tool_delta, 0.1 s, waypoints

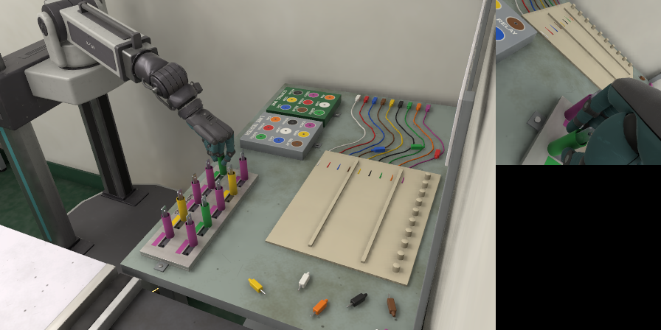R -115 654 970, -1 100 -4, 89 -1 -45, 15, tips 15 31 122, 24 62 122, 6 60 123, -8 28 65, -17 31 56. Base. Camera 1517, -4 57 82, 100 7 0

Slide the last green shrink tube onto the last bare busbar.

R500500493500500500501t500499500i500501500m500499500r500501500l501500501 B500500500
